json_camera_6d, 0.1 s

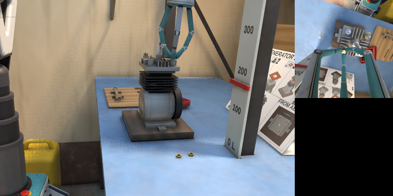R 80 -133 837, -11 94 32, 7 -31 95, 9, tips 0 -11 198, 10 5 199, -10 6 199. Camera 1121, 5 -96 -29
{"arm": {"position": [0.080, -0.133, 0.837], "rotation": [-0.992, -0.121, 0.030, 0.066, -0.313, 0.947], "gripper": 0.009, "thumb": [0.000, -0.011, 0.198], "index": [0.010, 0.005, 0.199], "middle": [-0.010, 0.006, 0.199]}}

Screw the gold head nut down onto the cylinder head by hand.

{"arm": {"position": [0.080, -0.133, 0.837], "rotation": [-0.986, -0.143, 0.087, 0.128, -0.307, 0.943], "gripper": 0.012, "thumb": [0.000, -0.013, 0.198], "index": [0.011, 0.006, 0.199], "middle": [-0.012, 0.006, 0.199]}}
